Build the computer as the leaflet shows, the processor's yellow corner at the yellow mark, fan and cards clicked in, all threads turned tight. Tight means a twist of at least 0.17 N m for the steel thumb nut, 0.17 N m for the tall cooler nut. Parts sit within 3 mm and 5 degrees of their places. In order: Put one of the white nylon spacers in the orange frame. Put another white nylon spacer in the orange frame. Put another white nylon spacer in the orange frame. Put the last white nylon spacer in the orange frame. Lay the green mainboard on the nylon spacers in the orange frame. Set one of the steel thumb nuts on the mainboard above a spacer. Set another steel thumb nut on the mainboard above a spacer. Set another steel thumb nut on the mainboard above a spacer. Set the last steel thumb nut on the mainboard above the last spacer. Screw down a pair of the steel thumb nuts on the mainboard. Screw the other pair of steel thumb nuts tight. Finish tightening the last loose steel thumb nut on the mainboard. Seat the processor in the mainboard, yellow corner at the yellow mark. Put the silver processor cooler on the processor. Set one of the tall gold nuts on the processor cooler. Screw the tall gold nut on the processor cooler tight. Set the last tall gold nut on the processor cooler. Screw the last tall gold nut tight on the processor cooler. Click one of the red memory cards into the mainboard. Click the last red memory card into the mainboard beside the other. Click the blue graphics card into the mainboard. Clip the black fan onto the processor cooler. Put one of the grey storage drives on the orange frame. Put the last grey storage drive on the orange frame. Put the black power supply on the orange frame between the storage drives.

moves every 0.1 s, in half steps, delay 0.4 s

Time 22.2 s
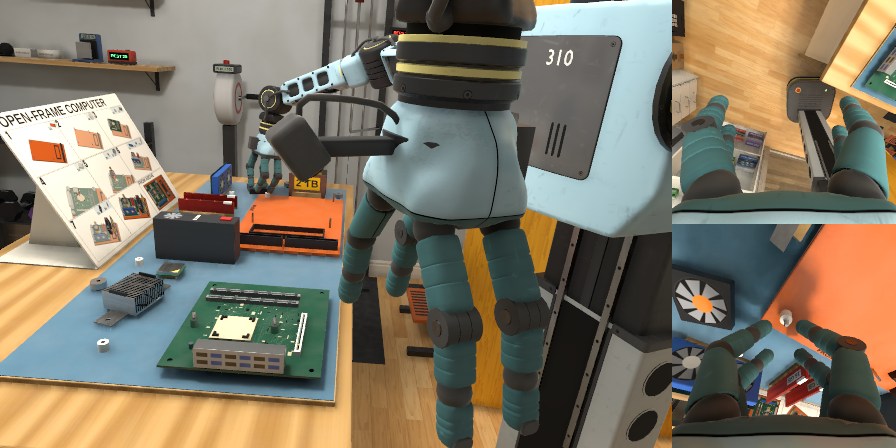C521 R455582544485598491557501418024t519480631i519520631m481520631r481480631e527503515 L517537309500600500465500594112t519566631i519434631m481434631r481566631e584493273

R458478379504460496500
R457492371504460496500
R457496369504460496500
R457498369504460496500
R457498369504460496500
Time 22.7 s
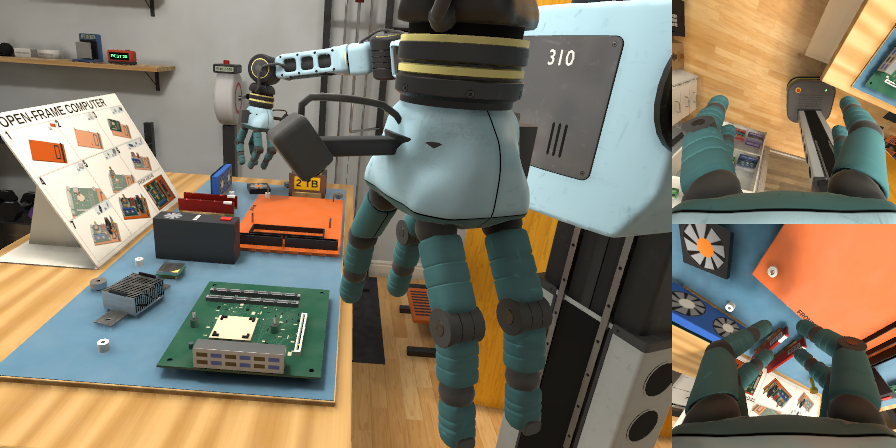C521 R452566534488599490567501425024t519480631i519520631m481520631r481480631e530499517 L517537309500600500465500594112t519566631i519434631m481434631r481566631e584493273

R457498369504460498500
R457498369504460498500
R457498369504458498500e431512459
R457498371504460498500e428508451
R457498371504460500500
